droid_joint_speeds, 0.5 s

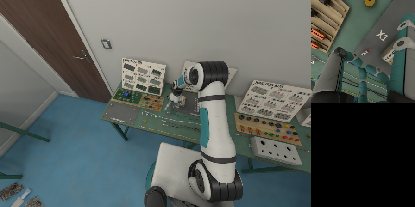R joints -19 52 95 0 33 127, 588 184 914, 0 0 -100, -30 -95 0, 14, tips 0 -16 129, 112 -37 130, 8 12 130, -8 11 129, -111 -36 131. Torso joints 827. Base. Camera 11 206 1760, 53 14 -83, 25 -97 0

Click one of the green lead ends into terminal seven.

[0.00, -0.01, 0.01, 0.00, 0.01, 0.00, 0.83, 0.000, -0.012, 0.007, 0.002, -0.001, -0.004, 0.009, 0.013, 0.006, -0.009, 0.012, 0.006, -0.004, -0.001, -0.004, 0.000, 0.000, 0.000, 0.000]
